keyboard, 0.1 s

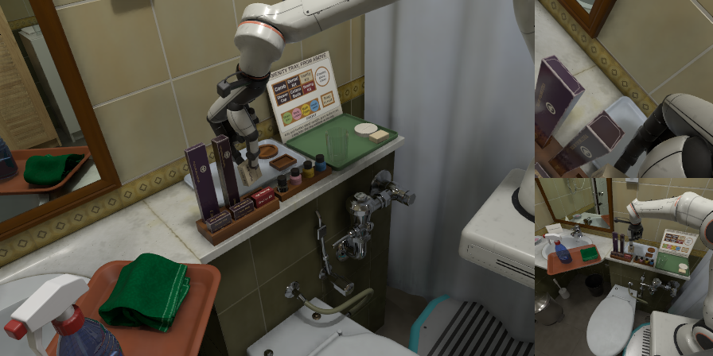R -103 469 790, 17 98 -8, -76 18 62, 4, tips 21 47 177, 23 82 179, 9 63 93, -14 59 83, -30 58 75. Base. Camera 577, -6 55 83, 99 12 0

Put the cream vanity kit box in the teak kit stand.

> a2 r1 w5 k1 q4 l1 x4
